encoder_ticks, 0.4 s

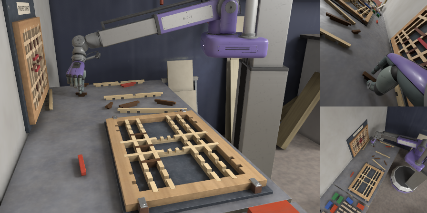R joints -12 77 255 38 -73 -89, 730 265 830, 0 -1 -100, -3 100 -1, 6, tips 15 30 122, 15 66 122, 6 36 87, -9 31 78, -18 32 70. Torso joints 700. Base. Camera 293 1492 1202, 5 -94 -34, -100 -5 0
1906,2922,255,2480,1214,1030,6,15,30,122,15,66,122,6,36,87,-9,31,78,-18,32,70,700,0,0,2048

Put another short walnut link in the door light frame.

1906,2913,256,2483,1225,1025,0,15,37,122,15,66,122,6,36,86,-9,32,78,-18,32,71,700,0,0,2048
